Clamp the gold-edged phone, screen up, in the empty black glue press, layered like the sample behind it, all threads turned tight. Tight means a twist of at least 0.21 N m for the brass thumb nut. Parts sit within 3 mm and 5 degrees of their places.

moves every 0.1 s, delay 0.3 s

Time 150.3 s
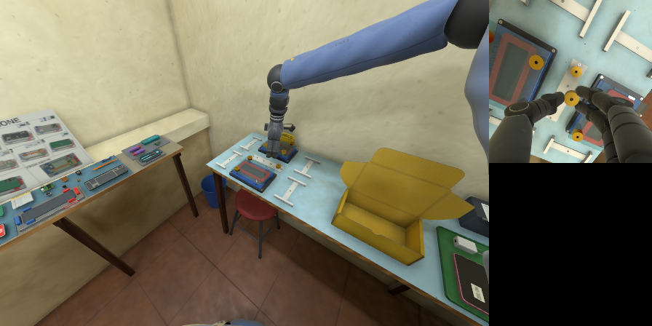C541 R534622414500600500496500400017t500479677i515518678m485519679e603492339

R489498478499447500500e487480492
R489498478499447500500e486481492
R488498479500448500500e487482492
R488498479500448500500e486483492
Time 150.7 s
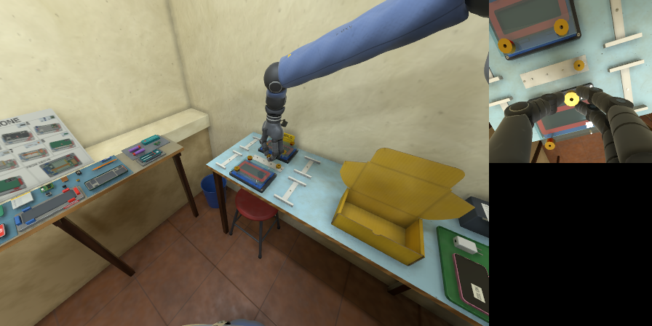C541 R529621404500600500569500428017t500479677i515518678m485519679e598482335

R489499479499447500500e485483492
R488499479499448501500e484483492
R488498478500448501500
R487497476500448500500
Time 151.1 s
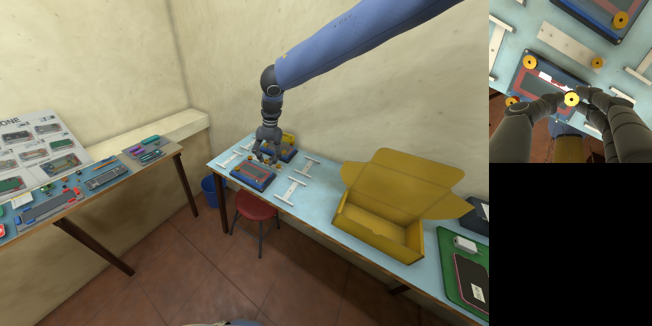C541 R524621395501600500600499500017t500479677i515518678m485519679e591472331

R488498476500451500500
R487499477499457500500e501500500
R489499479499464500500e516513507
R491499482499472500500e512510505
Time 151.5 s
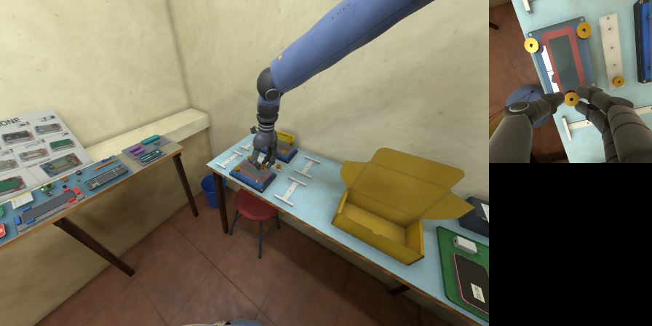C541 R519621386500600501571500570017t500479677i515518678m485519679e584464326

R491499484500479500500
R493498490500489500500
hold
R499499499
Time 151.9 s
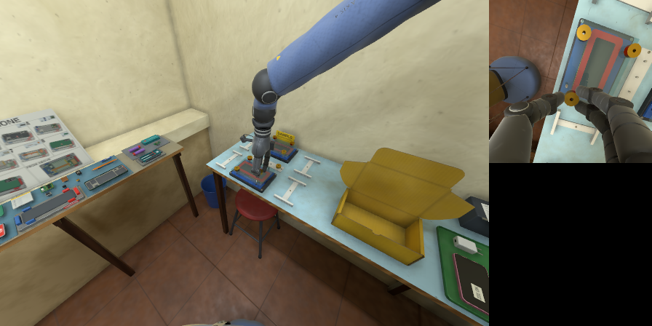C541 R515621378500600500534500594017t500479677i515518678m485519679e587466327

hold
R499499499500500500500
hold
R498499500
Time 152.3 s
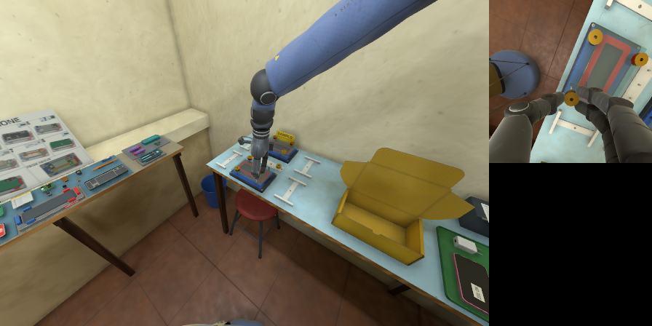C541 R514621377500600500531500595017t500479677i515518678m485519679e587466327

R497502500
R497504500
R496504500
R496503500
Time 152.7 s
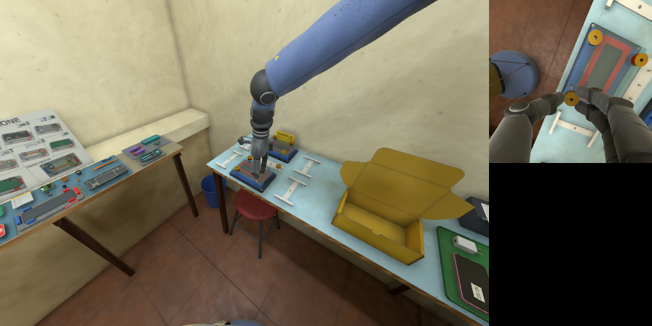C541 R514621377500600500531500595017t500479677i515518678m485519679e586466328

R498503499
R499504499
R499504499
R499504500
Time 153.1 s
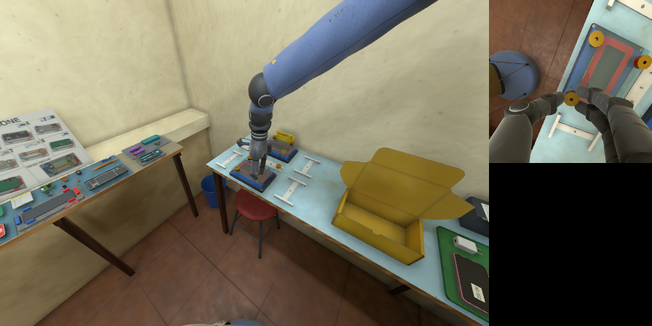C541 R513623377500600500531500595017t500479677i515518678m485519679e586468329

R499505499
R499505499
R499504499
R499504499
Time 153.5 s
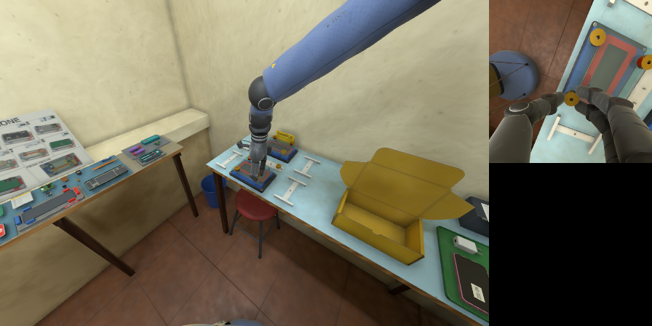C541 R513626377500600500531500595017t500479677i515518678m485519679e585469330

R498504499
R498504499
R499503499
hold
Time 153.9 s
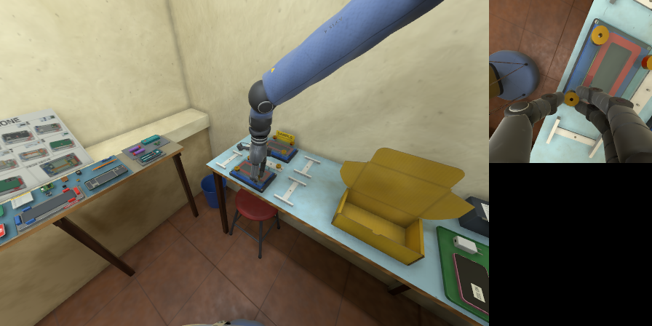C541 R513629377500600500531500595017t500479677i515518678m485519679e585471332

hold
R498500500500520500500
R498500500500541500500e510513507
R498500500500548500500
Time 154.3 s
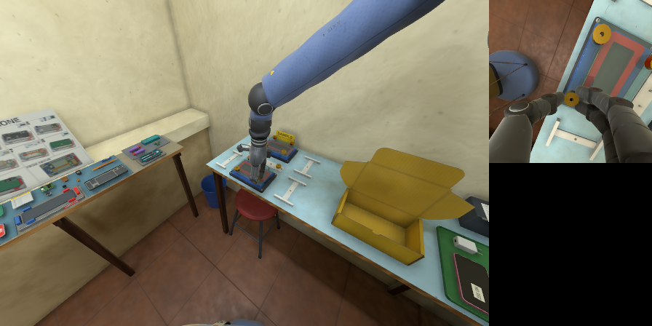C541 R513630377500600500531500595017t500479677i515518678m485519678e585472332

R498500500500549500500
R498500500500550500500e513516508
R498500499500549500500
R498500499500549499500
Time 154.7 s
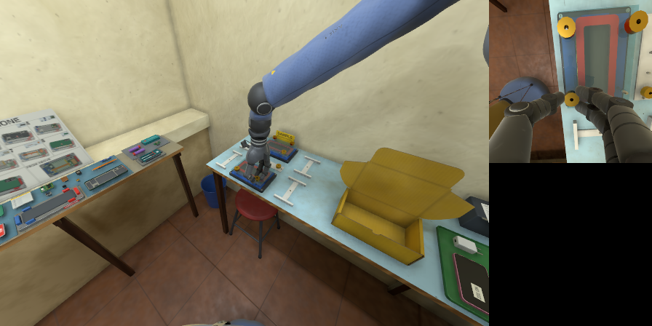C541 R513630378500600500583500555017t500479677i515518678m485519678e590477335

R498500500500549500500e511517508
R498500500500549500500
R498500499500549500500
R499500499500549500500e510517506
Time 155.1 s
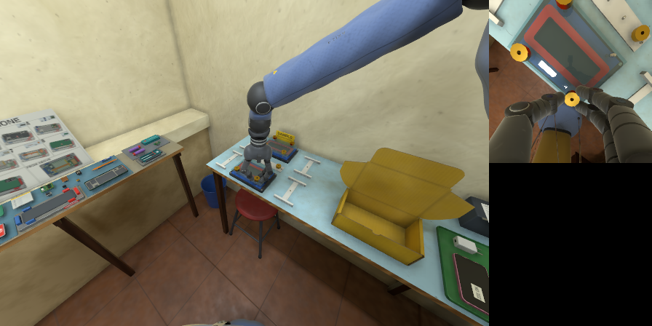C541 R513630378500600500599500485017t500479677i515518678m485519679e595483337

R499501499500550500500
R498500499500550499500
R498500499500549499500e508516506
R498500499500549500500
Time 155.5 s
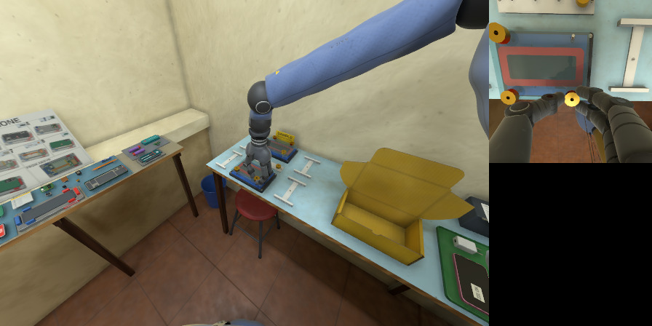C541 R513630378500600500562500422017t500479677i515518678m485519678e600489340

R498500499501549500500e509515505
R498500499501549500500
R498500499500549500500e507515505
R498500499500549500500
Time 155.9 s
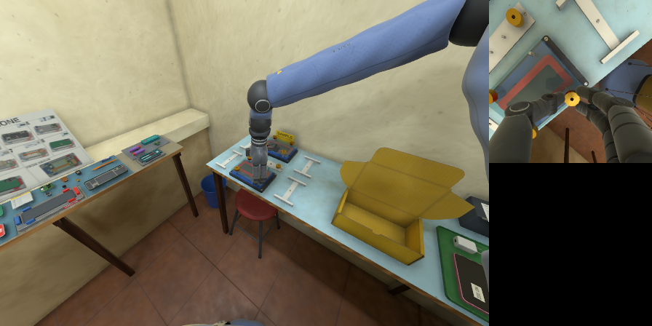C541 R513630378500600500493500400017t500479677i515518678m485519678e604495341

R498500499500549500500e507515504
R498500499500549500500
R498500499500549500500e506515504
R498500499500549500500
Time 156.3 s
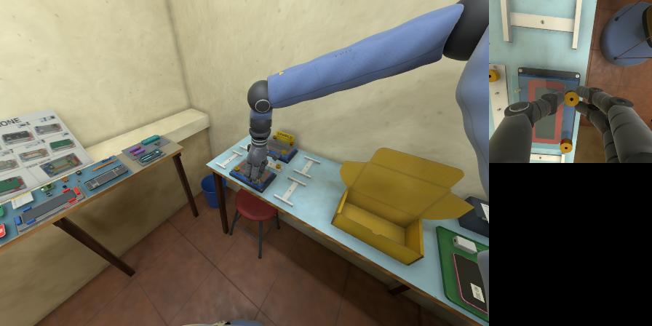C541 R514630378500600500428500431017t500479677i515518678m485519678e607501343

R498500499500549500500e505515504
R498500499500548500500
R498500499500548500500e504514504
R498500499500548500500i500497499
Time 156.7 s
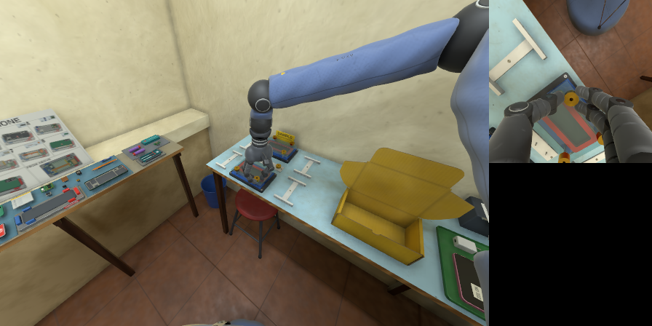C541 R514630378500600500400500498017t500478677i515517677m485518678e609506344

R498500499500547500500e503513503
R498500499500547499500
R498500499500547499500
R498500499501547500500e504513503
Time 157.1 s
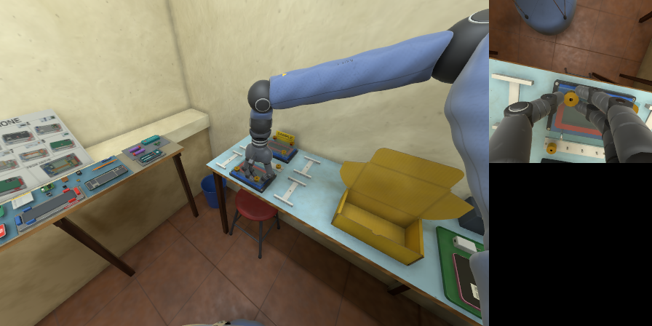C541 R513630377500600500423500564017t500478677i515517677m485518678e611511345

R498500499501536500500t500505499i500498500m500496499e502505501
R498500499500517500500t500499500i500499500m500499500e499496499
R498499499500502500500t500498500i500502500m500501500e497491498
R499499499500497500500t500497500i500503500m500503500e497489497
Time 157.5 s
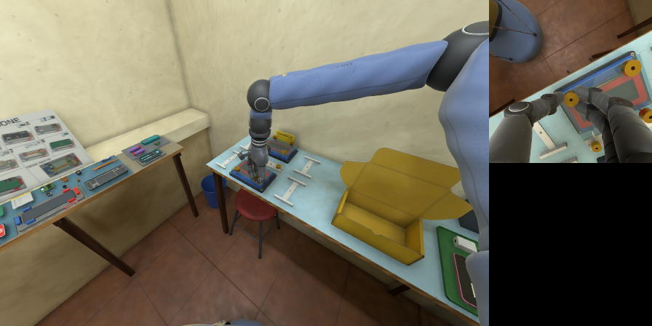C541 R513630377500600500477500597017t500478677i515517678m485518678e612515346

R499499499500486500500t500497500i500505500m500504500e497490497
R500499499500468500500t500496500m500504500
R500499499500457500500t500498500i500504500m500504500e497491498
R500499500500454500500
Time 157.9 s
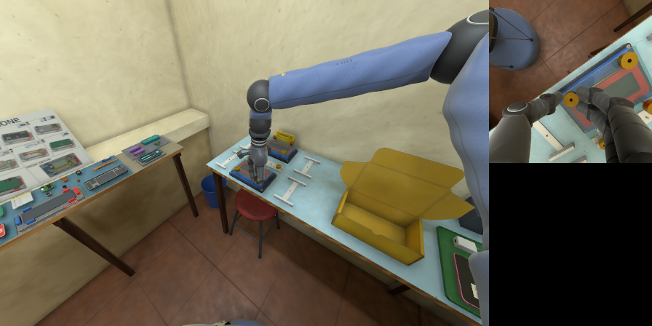C541 R513630377500600500471500596023t500475677i515520678m485521678e610509345

R499498500500453500500t500501499i500502500e496489497
R500499500500454500500
R500499500500455500500e496490497
R499498500500456500500e498495499
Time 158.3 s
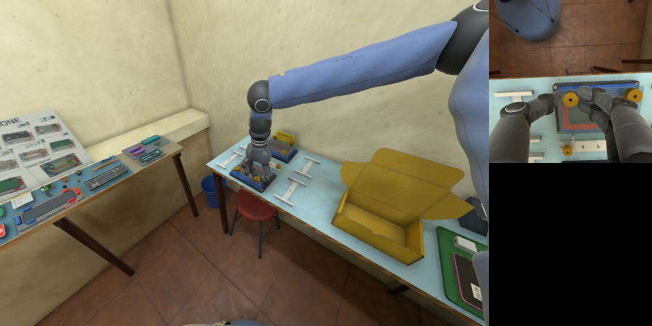C541 R513630377500600500417500556029t500473677i515524678m485525679e609505344

R498498500500455500500
R499499500500454500500
R499499500500453500500
R499499500500453500500
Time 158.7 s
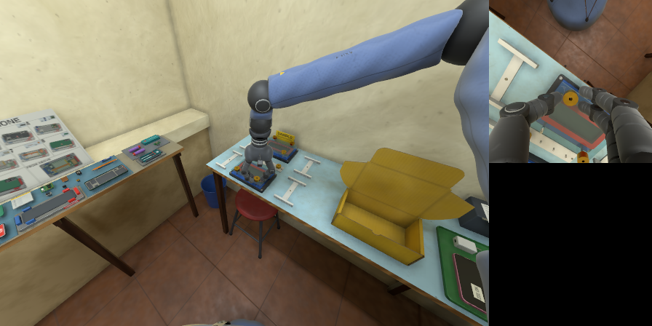C541 R513630378500600500400500491028t500474676i515524678m485525679e607501343

R499499500500452500500e493489497
R498499500500451500500
R498498499500451500500e492486496
R498498499500451500500
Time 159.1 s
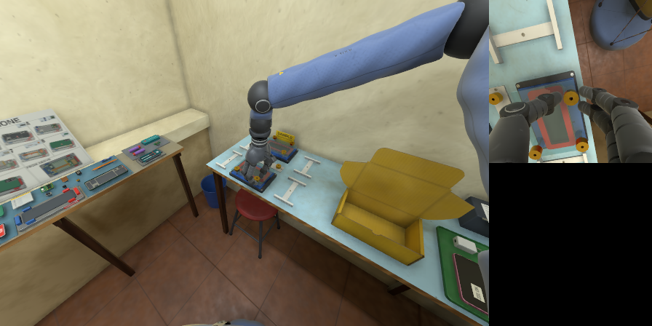C541 R513630378500600500432500427028t500474676i515524678m485525679e605497342

R498499499500451500500
R498499500500452500500e492489497
R499499500500451500500
R498498499500451500500e492486495
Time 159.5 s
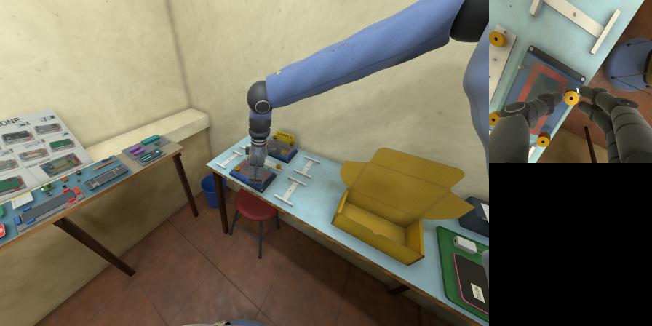C541 R513630378500600500499500400028t500474676i515524678m485525679e601491340

R498499498500452500500
R499499498500451500500e491487495
R499498499500451501500
R499498499500451501500
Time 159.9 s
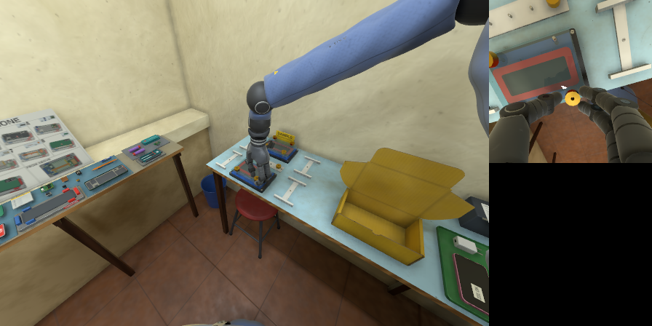C541 R513630378500600500567499426028t500474676i515524678m485525679e596485338

R499499499500452500500e488488496
R499499499500451500500
R498498498500451500500e487487495
R499499498500451500500
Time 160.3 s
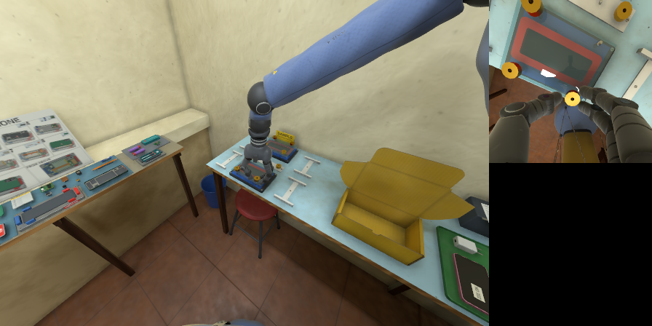C541 R513630378500600500600500491028t500474676i515524678m485525679e591479336

R500499498500451500500e487488494
R500499499500452500500t500504500i500496500m500494499
R500498499500451500500
R499498499500452500500t500504500i500496500e487489494
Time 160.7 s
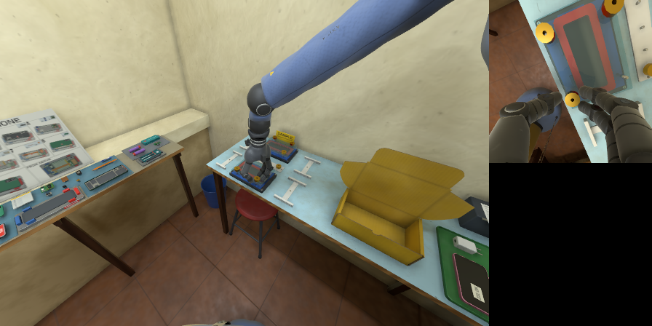C541 R513630377500600500579500561028t500474676i515524678m485525679e585473333

R500499499500466500500t500504500i500496500m500495500
R499499499500486500500t500499500i500496500m500501500
Rt500499500i500496500m500501500
R499499499500500500500i500496500
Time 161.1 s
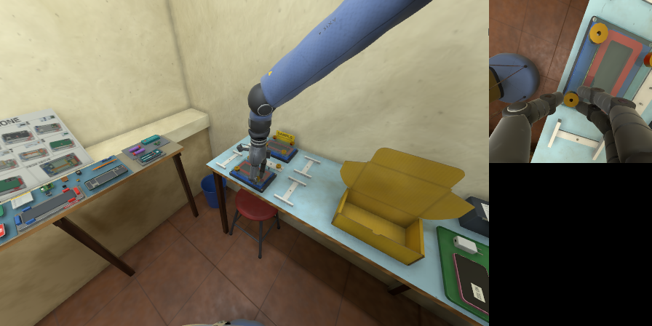C541 R513630377500600500525500597020t500478677i515520678m485520678e580468331

Ri500496500
Ri500495500
R499499499500501500500t500503499i500499499m500498499
R499499499500515500500t500504499i500499499e519516510
R499499499500535500500i500498499m500497500
